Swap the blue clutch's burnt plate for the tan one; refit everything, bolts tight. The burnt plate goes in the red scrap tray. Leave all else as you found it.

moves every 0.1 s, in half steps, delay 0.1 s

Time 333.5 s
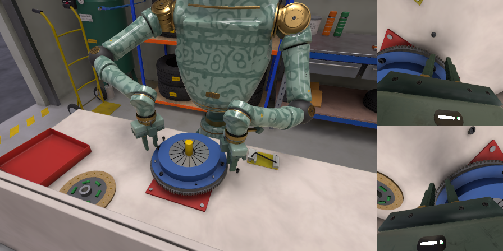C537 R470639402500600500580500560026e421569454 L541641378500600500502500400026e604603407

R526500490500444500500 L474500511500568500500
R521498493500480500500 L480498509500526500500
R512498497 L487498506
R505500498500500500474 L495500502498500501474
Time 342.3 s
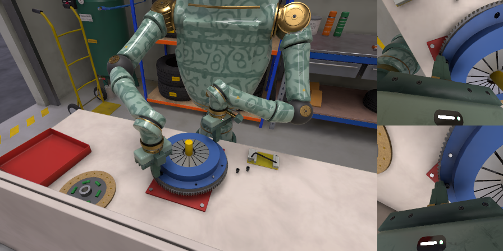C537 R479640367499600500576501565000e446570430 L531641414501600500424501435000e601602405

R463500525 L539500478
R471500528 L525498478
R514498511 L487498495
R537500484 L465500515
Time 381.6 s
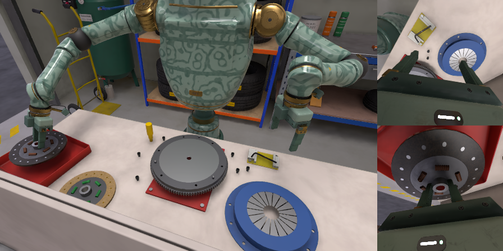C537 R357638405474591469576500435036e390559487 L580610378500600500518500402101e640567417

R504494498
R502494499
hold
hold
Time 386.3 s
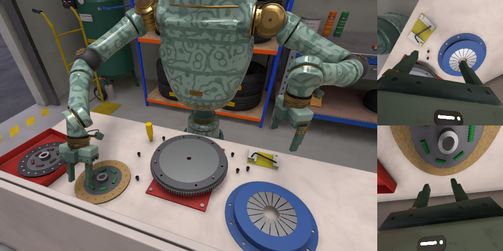C537 R415642363492591460598500480051e408571453 L580610378499600500518500402101e640567417

R551508560500492500500
R557514564502492499500
R542524545501494497500
R521536521
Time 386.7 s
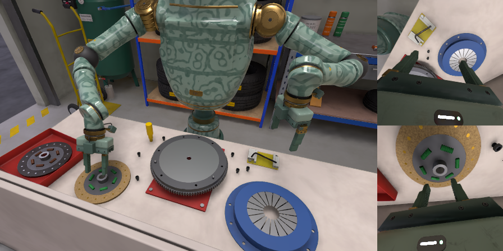C537 R425644375494591460599500485051e403571461 L580610378499600500518500402101e640567417

R506542508500498500500
R502540504
R501530502
R500518500
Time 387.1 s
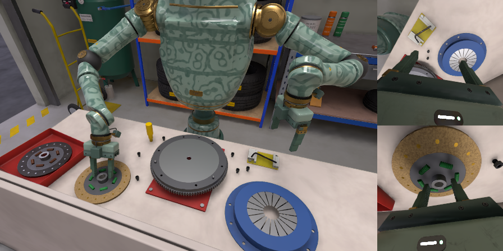C537 R426653377494591460599500486051e404575462 L580610378499600500518500402101e640567417

hold
hold
hold
R500500500500500500494
hold
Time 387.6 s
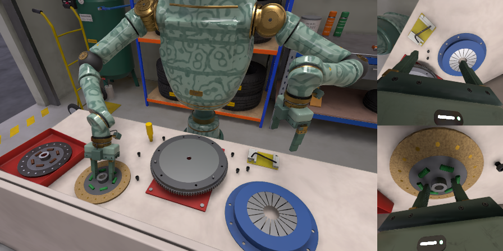C537 R426654377494591460599500486051e405576462 L580610378499600500518500402101e640567417

hold
R501498502
R501498502500500500460
R498498501500500500460
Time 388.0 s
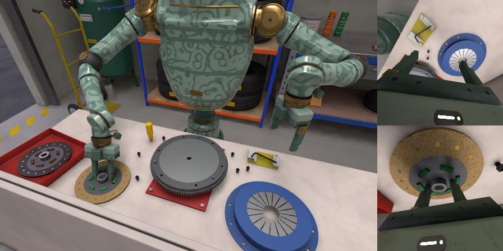C537 R426655377494591460599500486037e405576462 L580610378499600500518500402101e640567417

R502498499500500500490
R502498499500500500490
R502486499500500500490
R504466500
R515436500498498501500
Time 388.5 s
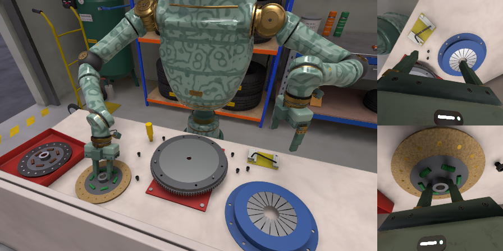C537 R426654377494592461599500486038e405576462 L580610378500600500518500402101e640567417

R539414504498492501500e478462501
R562404507500486500500
R581412510501482497500
R594432510499480498500
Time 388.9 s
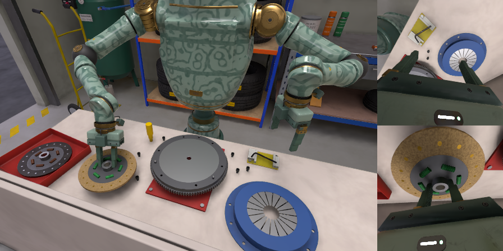C537 R436637378497592461600500493038e402569461 L580610378499600500518500402101e640567417

R607456514500478500500
R614474515500474500500
R618486515499474498500
R618492515499474498500
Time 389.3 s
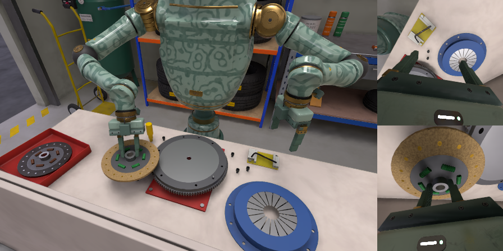C537 R458630382504592462599500510038e405568456 L580610378500600500518500402101e640567417

R617494518499474498500e543512454
R616494518499474498500e546512455
R616494518497474499500e553514457
R616496518497474499500e558516459
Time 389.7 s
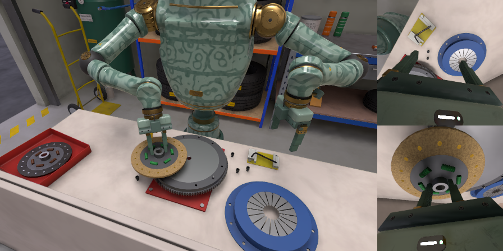C537 R482630385511592463596500529038e414572447 L580610378500600500518500402101e640567417

R612496516497476497500e561516460
R592504516497480499500e552518470
R560516512497486499500e539518485
R529518507499492498500
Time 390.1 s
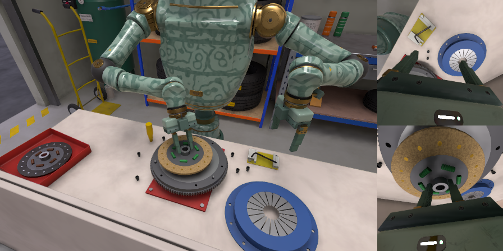C537 R504632389517592464590500544038e427576439 L580610378499600500518500402101e640568417

R511508504
hold
R498494501
hold
hold
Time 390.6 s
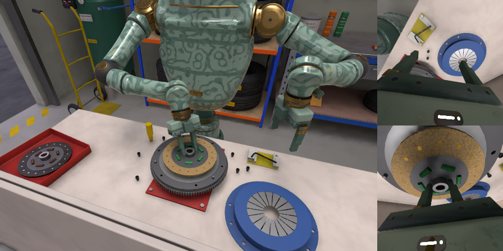C537 R506634389519592464589500546038e429578438 L580610378499600500518500402101e640567417

hold
hold
hold
R499496503
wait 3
R500498504498510501500
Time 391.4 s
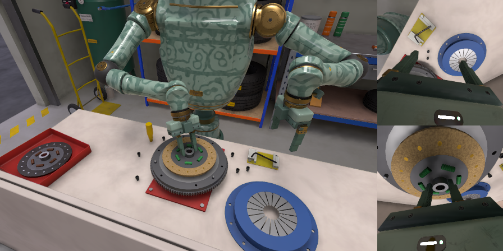C537 R506634389519592464589500546038e429578438 L580610378499600500518500402101e640567417

R498502505498518501500
R501506506499516498500
R500508504499510498500
R499510503500506500500
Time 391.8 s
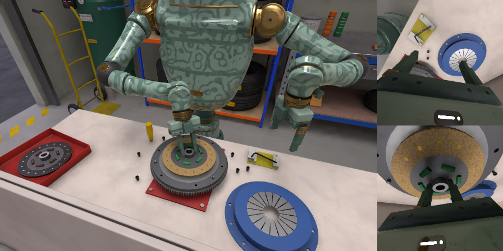C537 R506636390515591462593500537038e431579439 L580610378499600500518500402101e640567417

R499508503
R501502502
R501502502500500500514
hold
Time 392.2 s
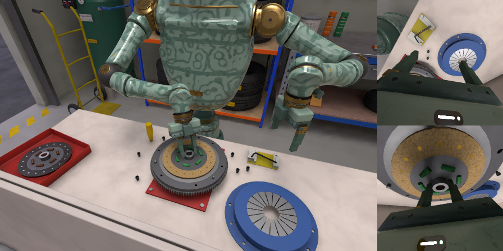C537 R506638390514591462594500534038e431581439 L580610378499600500518500402101e640567417

hold
hold
R498496501
R500478500
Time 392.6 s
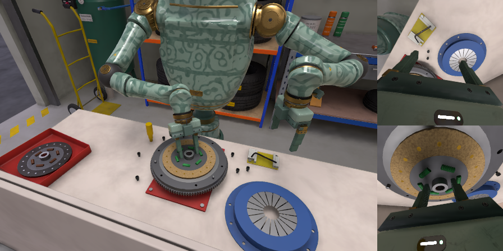C537 R506638390514591462594500534052e431581439 L580610378499600500518500402101e640567417

R497460497502502499500 L497500499500498500500
R480450480511516495500 L478504490500488500500
R461450461521532493540 L454510481501476502500
R444466444532546492540 L424518468501460502500
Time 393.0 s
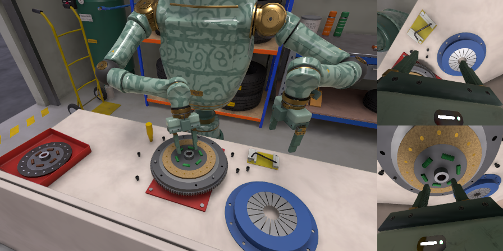C537 R503630387513593466596496527054e430577438 L577611377499600500524500403101e639569415

R434482435537556494533 L405524459501450502500
R433488434538558496500 L394526453501444502500e403544440
R437488438534554498500 L391526452499442503500e398540447
R451490454526544499500 L392526454499442503500e396532454
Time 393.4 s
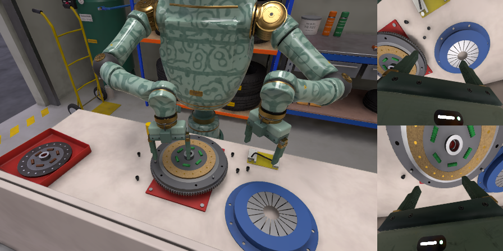C537 R490626373507599488599491486102e433569431 L557616368498600501558502418101e622577403

R464492468519532503500 L392526454502442504500e395524461
R482494484508516503500 L393526456502444504500e393518471
L398524458500446504500e396514478
L417518467499456503500
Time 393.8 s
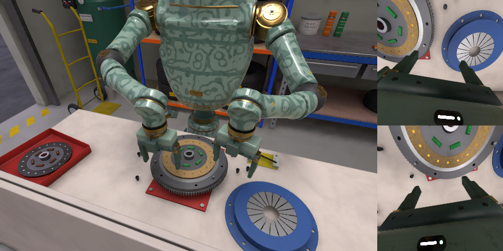C537 R484624367505600498594495466102e438564427 L534622358496600502586504449101e600582394

R499500503500500500500 L441514476499468503500
L467506486499484503500
hold
hold
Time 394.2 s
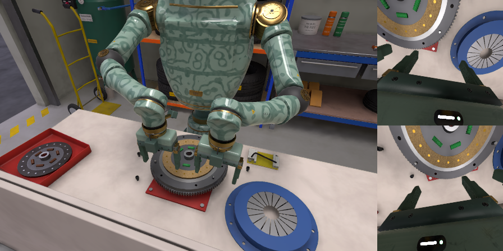C537 R484625367505600498594495466102e438564427 L523625353495600502594505466101e586582391

hold
R500500500 L501500502500498500500
hold
L500500500500500500500 B500505500
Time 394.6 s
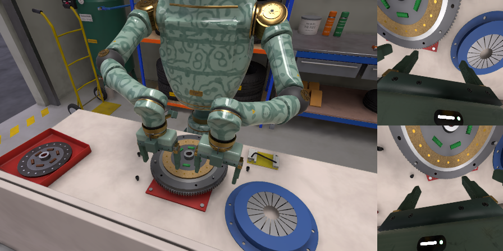C537 R484625367505600498594495466102e438564427 L523625353495600501594505467101e586583392

B500513500
L504500500 B500522500
B499530500
B499538500
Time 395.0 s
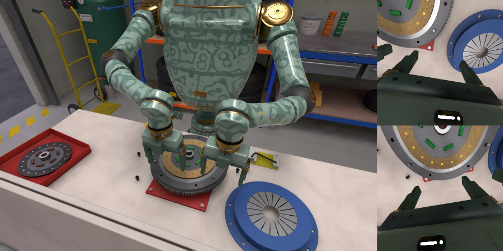C537 R490625365505600498594494466102e443564425 L530625351495600501594505467101e591583390

B499544500
B499549500
B499553500
B500555500
